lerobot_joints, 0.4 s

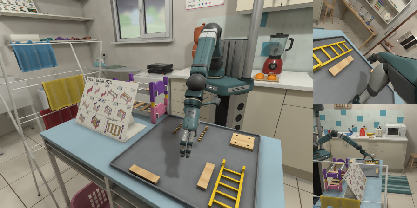R joints -44 52 76 13 0, 567 509 97, 4 3 -100, 72 70 5, 96, tips 15 -24 116, 21 117 117, 4 118 118. Torso joints 637. Base. Camera 850 930 462, -32 -87 -37, -93 36 -4
{"j1.pos": -43.9, "j2.pos": 51.5, "j3.pos": 75.6, "j4.pos": 12.8, "j5.pos": -0.4, "grip.pos": 100, "thumb_x.pos": 15.3, "thumb_y.pos": -23.7, "thumb_z.pos": 116.1, "index_x.pos": 21.2, "index_y.pos": 116.8, "index_z.pos": 117.2, "middle_x.pos": 4.4, "middle_y.pos": 117.6, "middle_z.pos": 118.3, "t1.pos": 637.4, "forward.pos": 0.0, "left.pos": 0.0, "turn_left.pos": 0.0}

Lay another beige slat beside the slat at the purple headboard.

{"j1.pos": -48.2, "j2.pos": 63.3, "j3.pos": 60.6, "j4.pos": 17.8, "j5.pos": 7.2, "grip.pos": 100, "thumb_x.pos": 15.3, "thumb_y.pos": -23.1, "thumb_z.pos": 116.1, "index_x.pos": 21.3, "index_y.pos": 116.3, "index_z.pos": 117.3, "middle_x.pos": 4.4, "middle_y.pos": 117.0, "middle_z.pos": 118.4, "t1.pos": 637.5, "forward.pos": 0.0, "left.pos": 0.0, "turn_left.pos": 0.0}
